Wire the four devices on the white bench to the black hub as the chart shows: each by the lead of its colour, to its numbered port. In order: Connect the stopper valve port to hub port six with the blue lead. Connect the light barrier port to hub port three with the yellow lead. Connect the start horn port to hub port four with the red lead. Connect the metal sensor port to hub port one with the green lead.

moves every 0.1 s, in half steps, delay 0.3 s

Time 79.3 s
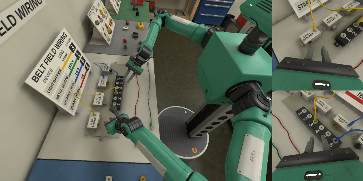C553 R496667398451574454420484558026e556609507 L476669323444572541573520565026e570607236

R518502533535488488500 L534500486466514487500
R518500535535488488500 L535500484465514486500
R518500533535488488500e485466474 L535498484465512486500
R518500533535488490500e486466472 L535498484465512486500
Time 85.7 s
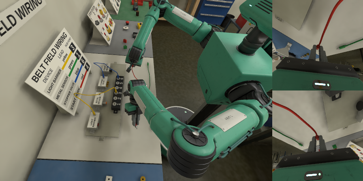C553 R507671440498589546403488520011e546585489 L513671321504585448588522543011e543588270

R485488508480522508500 L496488537514466515500
R485486508480522508500 L497488535514466515500e498496506
R483486507480522508500 L495488534514468515500
R484486505481522506500 L494488536514468515500
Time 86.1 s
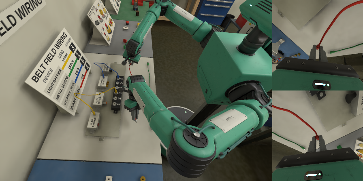C553 R503668442499594534408485537011e550585495 L513669329505591458572526565011e543588271

R484486505480522508500 L494488536516468516500
R483486507480520508500 L494488536516468516500
R483484507480522508500 L495486534514468515500
R483484507480522508500 L495486534514468515500
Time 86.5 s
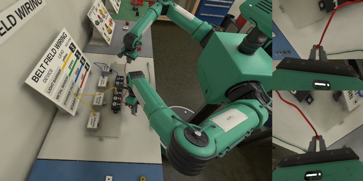C553 R498665443498598519418488556011e555587503 L511666338504595470548524584011e543587271

R483486507482522509500 L494486536514468515500
R484486505482522509500 L493488534514466515500
R484486505480520508500 L493488534516466516500
R481486506480520508500 L493486534516468516500
